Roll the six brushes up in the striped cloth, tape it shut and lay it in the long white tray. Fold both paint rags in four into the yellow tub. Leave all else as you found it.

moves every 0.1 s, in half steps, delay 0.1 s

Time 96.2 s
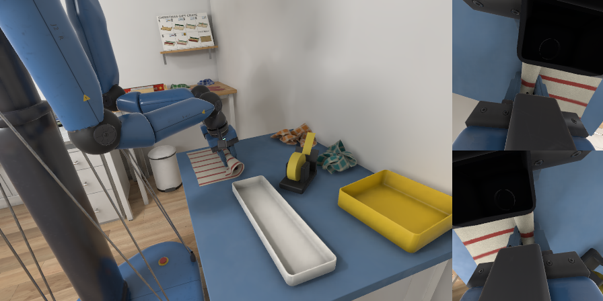C525 R496598430520596521593475527027e432535357 L490598451528596493407526474029e394536455

R496494501505500476497 L498496498507498476500
R496496501505502476497 L498494498507498476497
R498496498507500476497 L498496500507500476497
R498496498508500478500 L498496500505500476500
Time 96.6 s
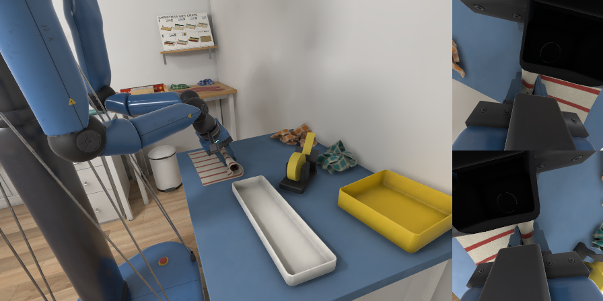C525 R496597430538589525587457525024e426536351 L490597451545589499413543475026e384535456

R498498500506500478500 L498496498505500476500
R500498500505500483500 L498498500505500483500
R500500500502500491500
hold
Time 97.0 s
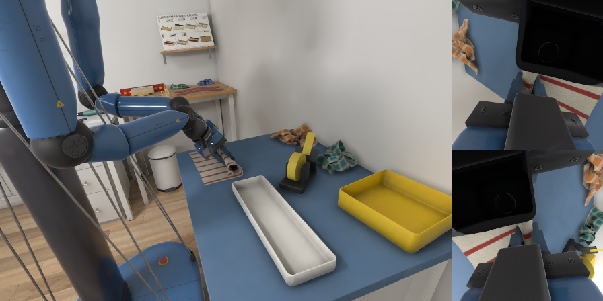C525 R495596430551581529579442523022e423536346 L489596451559581502422558477023e377533457

hold
hold
hold
hold
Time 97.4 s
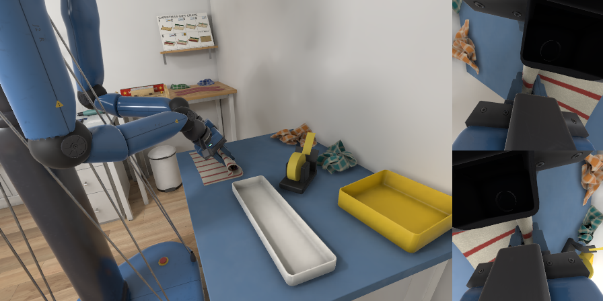C525 R495597430552580529578442522022e423536346 L489597451559581502422558477023e376533457

hold
R500500500502500491500 L500500500502500491500
R500498500505500483500 L500498500505500483500
R498498500506500480500 L500498500506500480500
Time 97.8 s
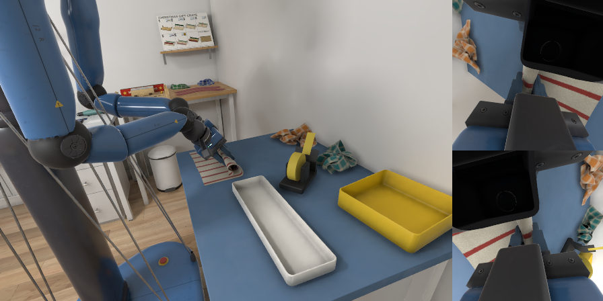C525 R495597430554579530576439522022e423536345 L489597451561579503423560478023e376533458

R498498500506500480500 L498500500506500480500
R500498500506500480500 L498500500504500481500
R502500500504500481500 L500498500504500481500
R502500498504500481500 L500498500506500480500
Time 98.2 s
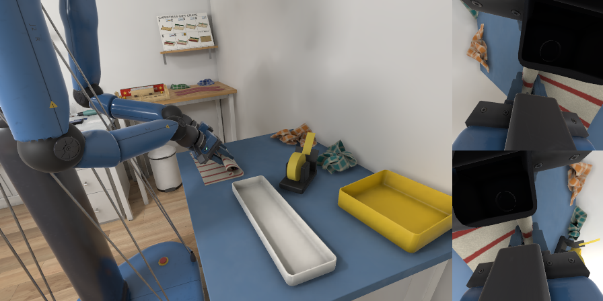C525 R495596430565568533566428519022e421535342 L489596451572569506433572481023e372531460

R500498498506500480500 L500498500506500480500
R498498498506500480500 L500498500506500480500
R498498500505500483500 L498498498505500483500
R500498500504500489500 L498500498502500489500
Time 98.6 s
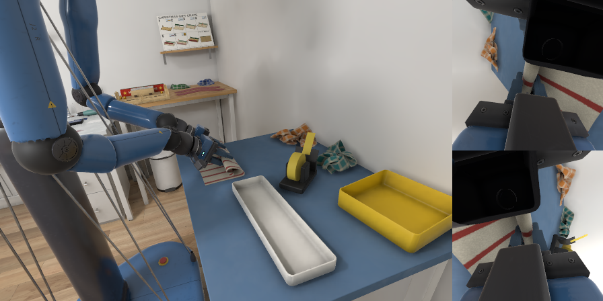C525 R495596429574556536555418516022e421535340 L489596451582557509445582484023e370531462

L500500500
hold
hold
R494498499500500500503 L496498499
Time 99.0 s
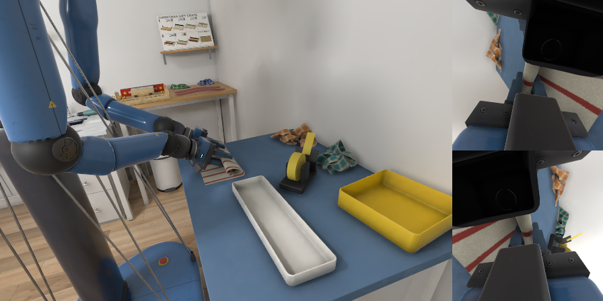C525 R495596429577552537551415514022e421535339 L489596451585553510449585485023e369530463

R487496498500500500504 L489498498500500500503
R485496497 L485496497
R483496495498500500507 L483496495500500500506
R480498492498500502500 L478496494500500502500
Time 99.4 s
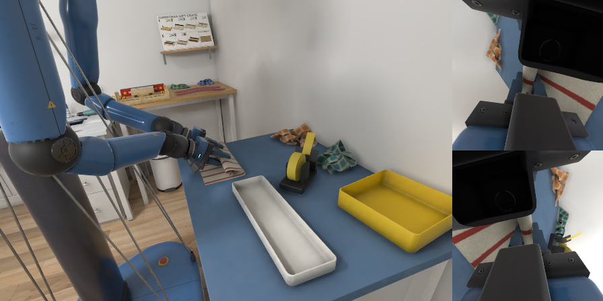C525 R493595429577552537551415514025e421535338 L487595451584553510449585485023e368530464

R478498492499500504500 L476498495499500504500
R476498491499500506500 L475498497499500504500
R473498489499500506505 L471498498499500504505
R471496486497500507500 L467498499497500507500
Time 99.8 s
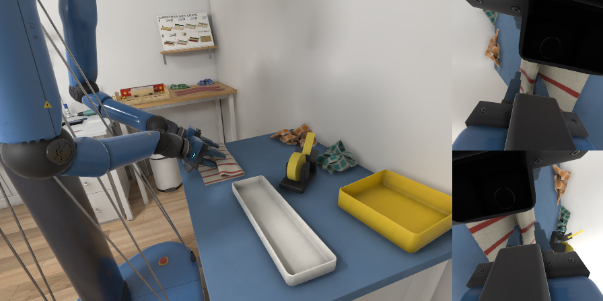C525 R488595427575555536553417515029e421534335 L482595450583555509447583485029e364528467

R472496485497500507500 L467496499497500507500
R484498491 L480498500
R495500497
hold
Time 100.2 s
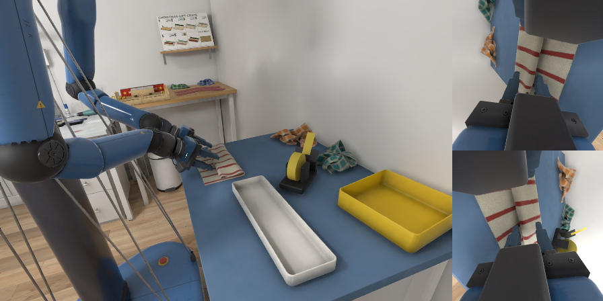C525 R483594424573558535557419516034e421533331 L475594449581558509444581484034e360526470

hold
R496496493494502509500 L493496504500496512500
R491494486488504519500 L481494506501492524500
R489494484486504523500 L478494504499492527500
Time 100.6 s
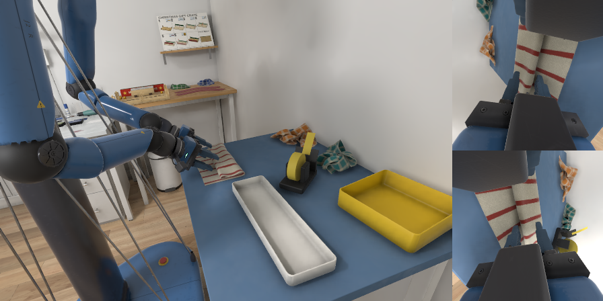C525 R482594424572561534559421517034e421533330 L475594450579561510441579483034e360526470

R489496484486504523500 L481496506499492527500
R489496486486506523500 L483496506500492529500
R492498489486506523500 L484498503498492529500
R494500493486504523500 L488500502497492527500
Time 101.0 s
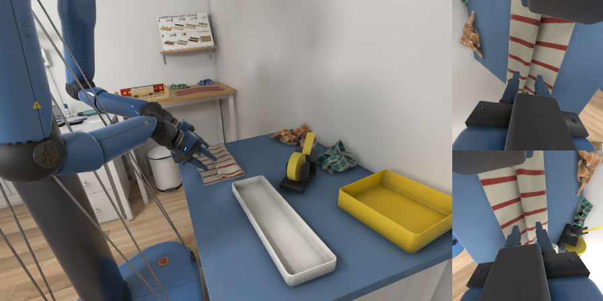C525 R480593420560576524573435523034e420533331 L470593451563576514427565478034e361526469

R494502493487502525500 L492502502497494527500
R493504497489502527500 L494504501495496527500
R494504499491502526500 L494504499493498528500
R496506499491500526500 L494506499493500528500
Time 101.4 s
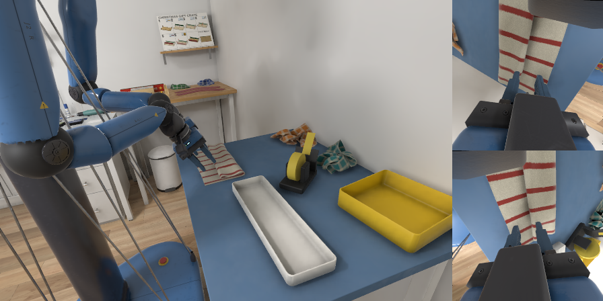C525 R478593419545588515584453526034e420534337 L468594451545588514416547473034e366529465

R496506499491500526500 L496506499491500526500
R496506499491500526500 L496506499491500526500
R495506497491500528500 L496506499491500526500
R494508499491500526500 L496508499491500526500
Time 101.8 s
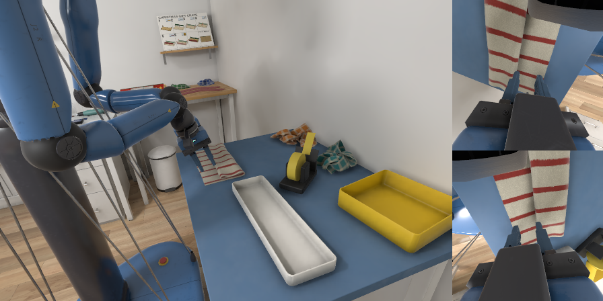C525 R477595419526596509592473529034e422535344 L467595451526596508408527471034e373532460

R496508501491500524500 L496508499493500526500
R498510498494500520500 L498510498494500522500
R500512498495500515500 L500512500495500515500
R498516498497500513500 L498514500496500511500
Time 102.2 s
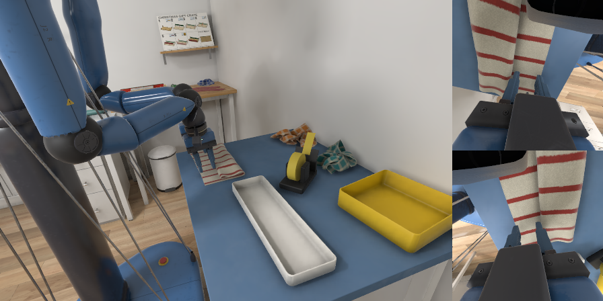C525 R476597418508600503595492530034e426536351 L466597451508600502405508470034e382534457

R498516498496500511500 L498516500498500511500
R500510500 L500510500
L500502500498500502500
hold
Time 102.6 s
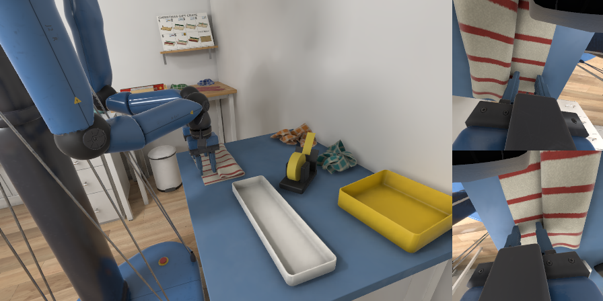C525 R476600418500600500595500531034e429536354 L466600451500600500405500470034e386535456

hold
L500500500
R502500500 L500502500
R502502502 L500504500
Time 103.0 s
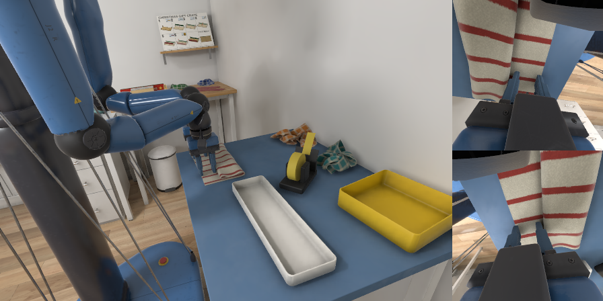C525 R476600418500600500595500531034e429536354 L466600451500600500405500470034e386535456

R502502502 L500506500
L500506500
R500502500 L500506500
R500502500500500500495 L500506500500500500494
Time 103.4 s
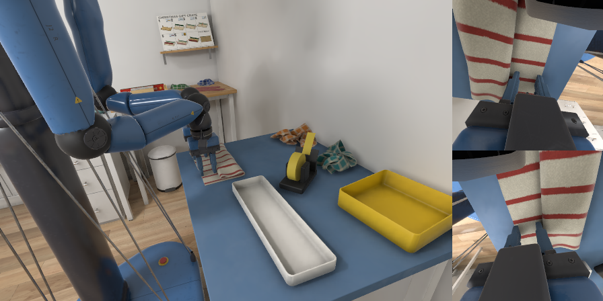C525 R476600418500600500595500531034e429536354 L466601451500600500405500470034e387535456

R502502502 L502504500
R504502501500500500490 L504504501500500500490
R506502501
R506504501500500500495 L504504501500500500495
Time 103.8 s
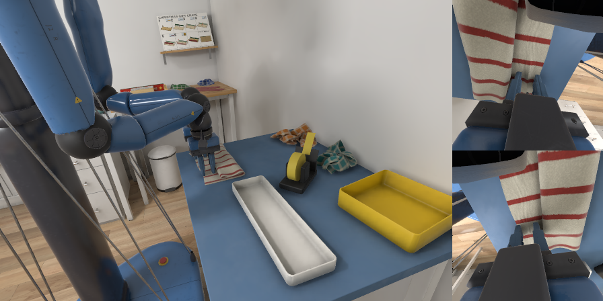C525 R477601418500600500595500531024e429536355 L466601451500600500405500470024e387535456

R504504501
R504504501500500500495 L505506503500500500495
R506504501 L507504503
R506504501500500500495 L507504503500500500495
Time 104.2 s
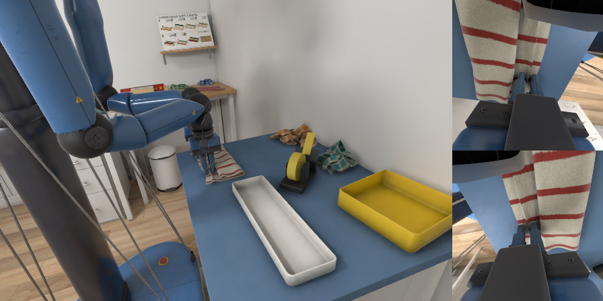C525 R478601419500600500595500531014e429536355 L467601451500600500405499470015e388535456

R504504501
R504504501500500500497 L504506501502500500497
R507504503 L504506501
L505506503500500500495
